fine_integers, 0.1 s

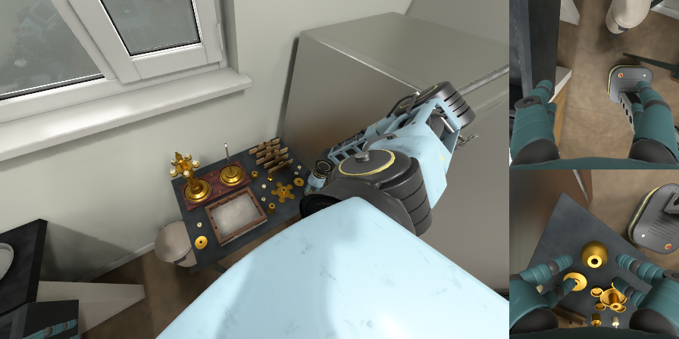R 207 -509 53, 0 0 -100, -38 93 0, 52, tips 19 -34 117, 19 34 117, -19 34 117, -19 -34 117. L 339 393 210, 0 0 -100, 0 -100 0, 112, tips 19 66 131, 19 -66 131, -19 -66 131, -19 66 131. Base. Head -43 55. Camera 105 -50 765, 42 -39 -82, -68 -73 0
20693,-50933,5301,-6010,30825,9,5207,1857,-3389,11686,1857,3438,11720,-1857,3417,11706,-1857,-3407,11699,33850,39283,21002,31408,0,-34,11170,1857,6612,13103,1857,-6615,13100,-1857,-6615,13100,-1857,6615,13100,0,0,0,-7484,9571

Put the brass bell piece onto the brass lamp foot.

20631,-50964,4956,-6023,30830,6,5172,1857,-3363,11731,1857,3461,11718,-1857,3364,11732,-1857,-3386,11760,33837,39280,21009,31405,0,-17,11170,1857,6612,13103,1857,-6615,13100,-1857,-6615,13100,-1857,6615,13100,-4,-6,-1,-7480,9573
